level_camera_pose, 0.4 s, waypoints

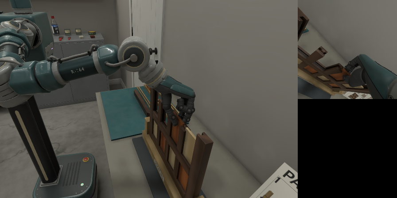R 88 300 394, 13 96 -26, 95 -4 32, 1, tips 16 37 124, 24 53 126, 6 54 125, -10 43 55, -22 42 51. Base. Camera 571, 1 51 86, 100 -1 0
R522575349513596474595496532001t500500500i500500500m500500500r500500500l500500500 B500500500

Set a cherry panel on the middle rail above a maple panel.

R522576349513596475595496532000t501503499i499498499m500498499
